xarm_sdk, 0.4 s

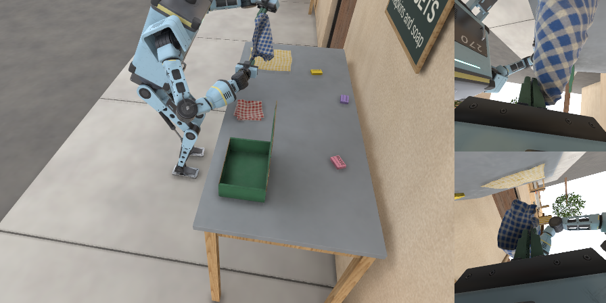R 458 -69 153, 20 98 -3, -98 20 0, 5. L 470 1 353, -41 -71 -57, 86 -50 0, 2. Base. Camera 554 -1558 973, -11 69 -71, 99 15 0
right.set_servo_cartesian([457.6, -68.7, 153.0, 172.3, 88.3, -109.0])
right.set_gripper_position(38)
left.set_servo_cartesian([469.8, 0.6, 353.1, -179.9, 55.1, 59.9])
left.set_gripper_position(15)
base.move(0.0, 0.0, 0.0)

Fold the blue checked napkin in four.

right.set_servo_cartesian([457.6, -68.7, 153.0, 173.5, 88.3, -107.8])
right.set_gripper_position(0)
left.set_servo_cartesian([469.5, 0.8, 353.0, -179.9, 55.1, 59.9])
left.set_gripper_position(44)
base.move(0.0, -0.1, 0.0)
